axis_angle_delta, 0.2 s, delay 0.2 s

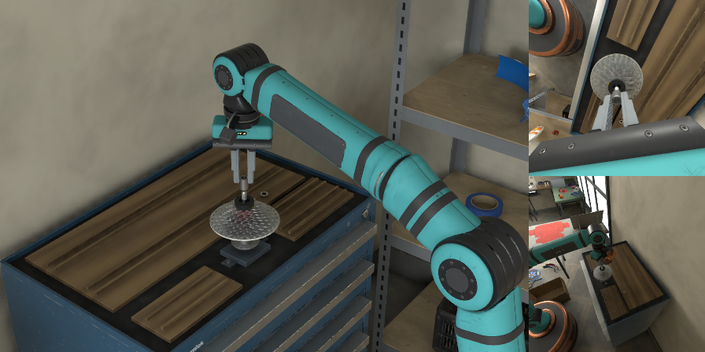R 644 -343 183, 0 0 -100, 98 20 0, 16. Camera 216 1048 1073, 23 -82 -52, -96 -26 -1

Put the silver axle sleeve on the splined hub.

position: 0.0 0.1 -0.3; rotation: 0.04 0.05 1.00 2.3; gripper: 0.0
